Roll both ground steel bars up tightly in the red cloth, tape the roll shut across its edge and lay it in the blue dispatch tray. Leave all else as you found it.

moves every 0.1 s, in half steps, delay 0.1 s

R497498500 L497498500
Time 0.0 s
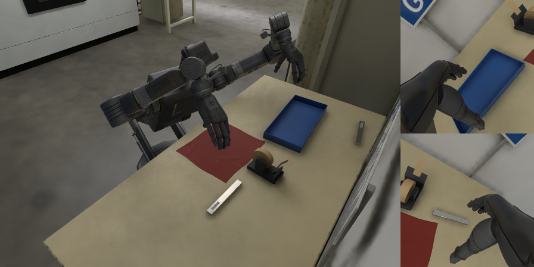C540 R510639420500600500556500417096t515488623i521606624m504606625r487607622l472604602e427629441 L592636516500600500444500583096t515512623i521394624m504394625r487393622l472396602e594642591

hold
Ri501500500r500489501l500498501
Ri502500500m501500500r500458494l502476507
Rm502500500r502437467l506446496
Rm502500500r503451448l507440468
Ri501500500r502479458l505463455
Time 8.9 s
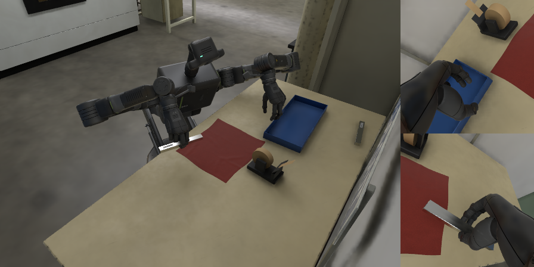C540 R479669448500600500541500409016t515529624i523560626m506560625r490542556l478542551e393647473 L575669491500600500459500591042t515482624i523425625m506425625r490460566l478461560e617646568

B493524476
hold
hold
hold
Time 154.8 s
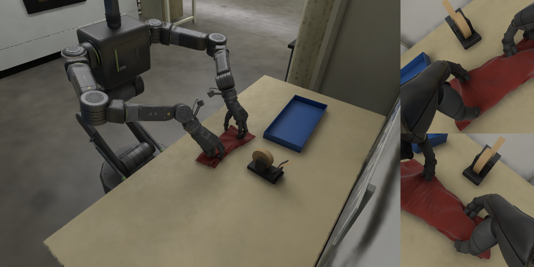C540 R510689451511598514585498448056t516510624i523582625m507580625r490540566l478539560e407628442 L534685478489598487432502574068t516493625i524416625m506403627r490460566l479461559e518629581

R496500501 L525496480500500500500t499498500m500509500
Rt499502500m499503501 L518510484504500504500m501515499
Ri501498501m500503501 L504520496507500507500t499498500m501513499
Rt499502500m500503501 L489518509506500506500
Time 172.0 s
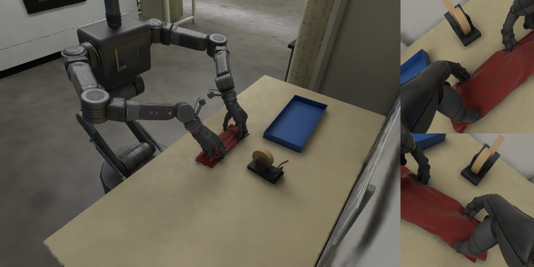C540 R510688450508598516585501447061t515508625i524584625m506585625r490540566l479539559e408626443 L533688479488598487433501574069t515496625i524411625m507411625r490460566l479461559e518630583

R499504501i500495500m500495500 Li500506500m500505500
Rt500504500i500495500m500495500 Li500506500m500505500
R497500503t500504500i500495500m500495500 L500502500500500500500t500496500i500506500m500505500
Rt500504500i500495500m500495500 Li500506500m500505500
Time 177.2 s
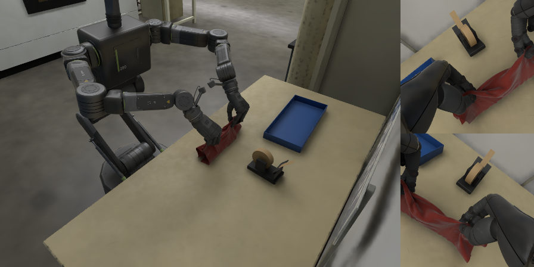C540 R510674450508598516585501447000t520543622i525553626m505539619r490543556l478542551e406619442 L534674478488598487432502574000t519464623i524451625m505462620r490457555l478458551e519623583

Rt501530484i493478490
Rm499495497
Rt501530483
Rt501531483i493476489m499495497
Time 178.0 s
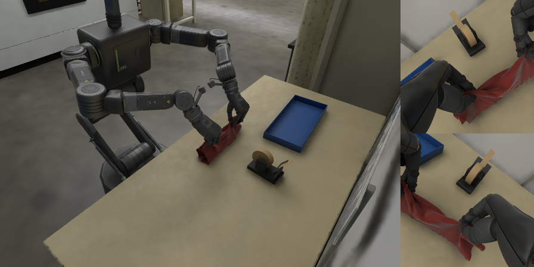C540 R510674450508598516585501448000t519542623i525553626m505536619r490543556l478542551e407619442 L534674478488598487432502574000t519463623i524451625m505462620r490457555l478458551e519623583

R499492501 L499492501
R499486501t501533482i491477489 L499486501
R499480501 L499480501
R497478503 L497478503
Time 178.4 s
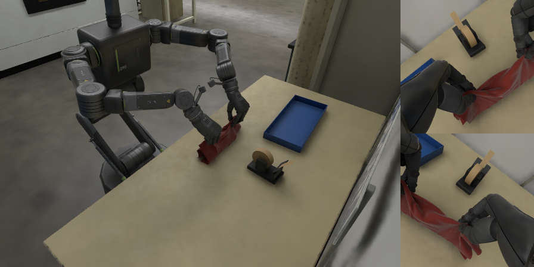C540 R510672450508598516585501448000t520543623i526553626m504534618r490543556l478542551e407618442 L534672478488598487432502574000t519463623i524451625m505462620r490457555l478458551e519623583

R497476500 L497476503
R497474500 L499476501
R497476500 L499476501
R499476501 L499476501
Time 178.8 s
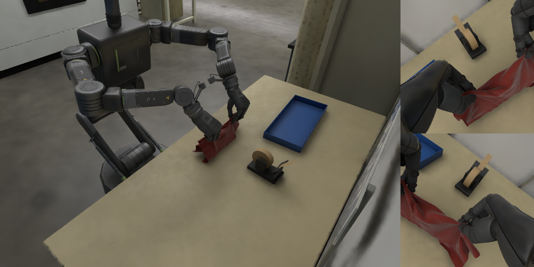C540 R510668450508598516585501448000t520543623i526553627m504534618r490543556l478542551e406617442 L534668478488598487432502574000t519463623i524451625m505462620r490457555l478458551e519621583

R499478501 L499478501
R499478501 L499480501
R497478500 L497480500
R497478500 L497478500
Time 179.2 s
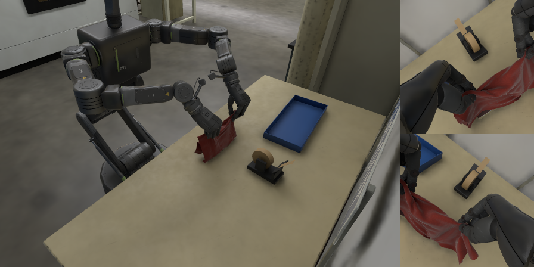C540 R510664450508598516585501448000t520543623i526553627m504534618r490543556l478542551e406615442 L534665479488598487432502574000t519463623i524451625m505462620r490457555l478458551e519619583

R499482501 L496482501
R497490503
hold
hold
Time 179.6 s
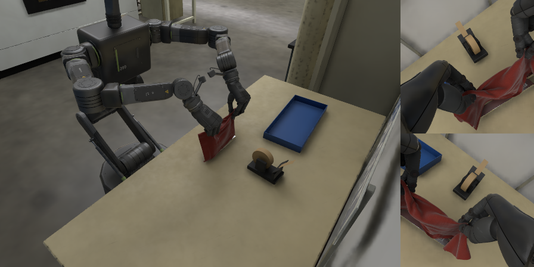C540 R510662450508598516585501448000t520543623i526553627m504534618r490543556l478542551e406614442 L533663479488598487432502574000t519463623i524451625m505462620r490457555l478458551e519618583

hold
L499498501
hold
R499498501
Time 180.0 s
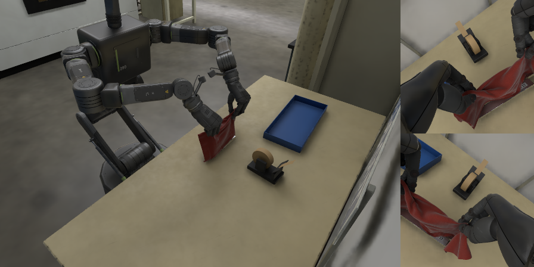C540 R510662450508598516585501448000t520543623i526553627m504534618r490543556l478542551e406614442 L533663479488598487432502574000t519463623i524451625m505462620r490457555l478458551e519618583

hold
hold
hold
hold
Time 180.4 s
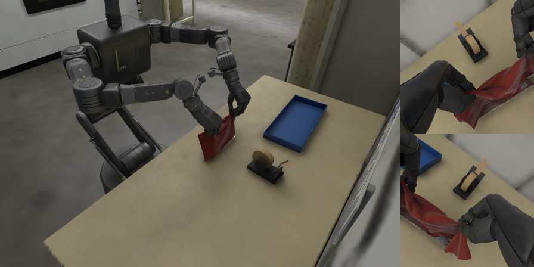C540 R510662450508598516585501448000t520543623i526553627m504534618r490543556l478542551e406614442 L534663479488598487432502574000t519463623i524451625m505462620r490457555l478458551e519618583

hold
hold
R499482501 L499482501
R499464501 L499464501
R499448501 L499448501
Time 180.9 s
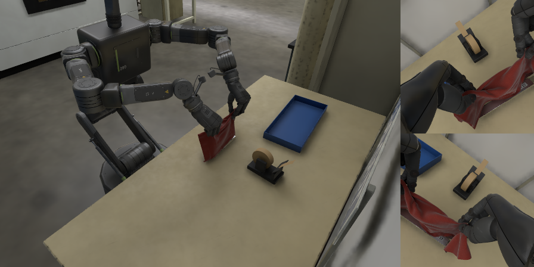C540 R510661450508598516585501448000t520543623i526553627m504534618r490543556l478542551e406613442 L534661479488598487432502574000t519463623i524451625m505462620r490457555l478458551e519617583

R497444503e504470504 L497446503e499470496
R497446503 L497446500
R499458501 L499456501
R499474501 L499474501
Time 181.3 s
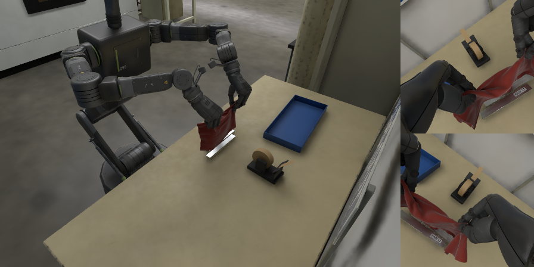C540 R510651450508598516585501447000t520543623i526553627m504534618r490543556l478542551e406608442 L533651479488598487433502574000t519463623i524451625m505462620r490457555l478458551e519612582

hold
R497496500
hold
hold
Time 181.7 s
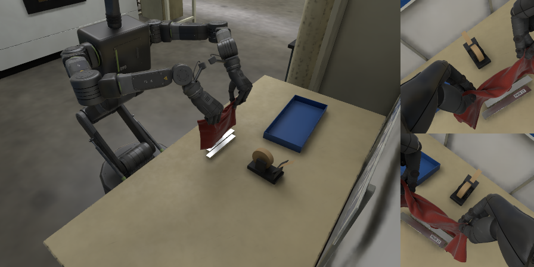C540 R510649450508598516585501448000t520543623i526553627m504534618r490543556l478542551e406607442 L534649479488598487432502574000t519463623i524451625m505462620r490457555l478458551e519612582

hold
hold
hold
hold
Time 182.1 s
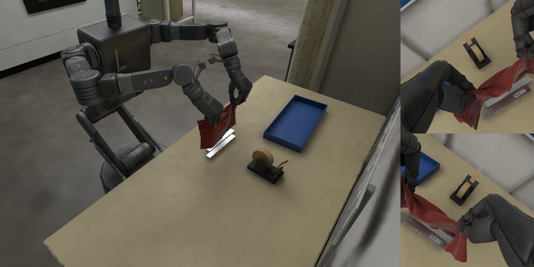C540 R510649450508598516585501448000t520543623i526553627m504534618r490543556l478542551e406607442 L534649479488598487432502574000t519463623i524451625m505462620r490457555l478458551e519612582

hold
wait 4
B500499500
B500493500
L497496500 B500483500
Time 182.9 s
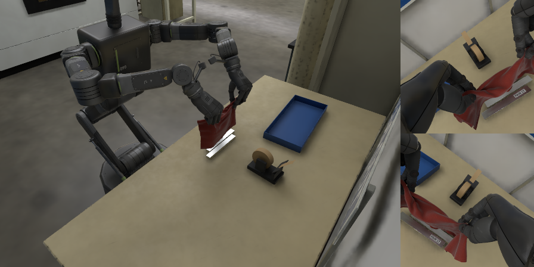C540 R510649450508598516585501448000t520543623i526553627m504534618r490543556l478542551e406607442 L533649479488598487432502574000t519463623i524451625m505462620r490457555l478458551e519612582

B500470500
B500459500
B500449500
B500443501
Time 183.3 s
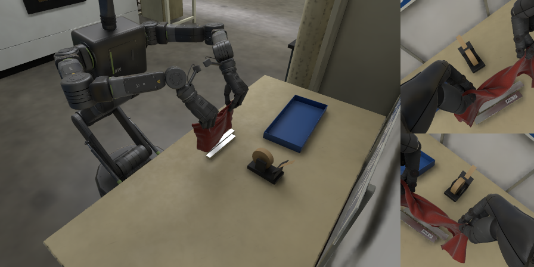C540 R501649439508598515585501447000t520543623i526553627m504534618r490543556l478542551e395607429 L525649468488598487432502574000t519463623i524451625m505462620r490457555l478458551e508611569

B500438501
B500435501
B500435500
B500437500
